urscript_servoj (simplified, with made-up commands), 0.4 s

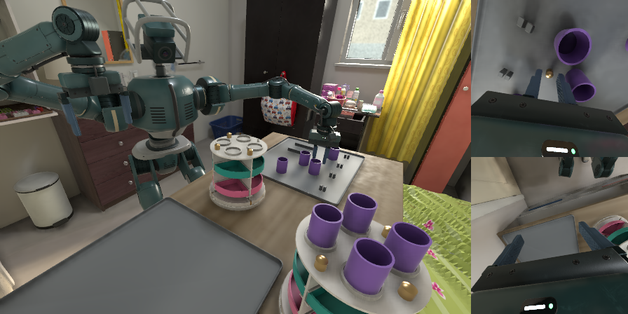R joints 134 56 -99 105 -58 110 38, 370 -261 1068, 0 0 -100, -26 96 0, 110. L joints 106 54 -115 65 -76 82 -46, 540 445 835, 0 -1 -100, -81 -58 0, 30. Torso joints 258. Base. Camera 970 -287 1240, -72 52 -46, 57 82 2
right: servoj([2.3425, 0.9736, -1.7254, 1.8369, -1.0141, 1.9168, 0.6613])
right: rq_move(1)
left: servoj([1.8429, 0.9411, -2.0151, 1.1333, -1.3260, 1.4378, -0.8074])
left: rq_move(185)
set_torso([0.258])
set_base([0.000, 0.000, 0.0000])

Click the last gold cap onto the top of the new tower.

left: servoj([1.8126, 0.9432, -2.0159, 1.1352, -1.3309, 1.4064, -0.8070])
left: rq_move(255)
set_base([0.000, 0.000, 0.0003])
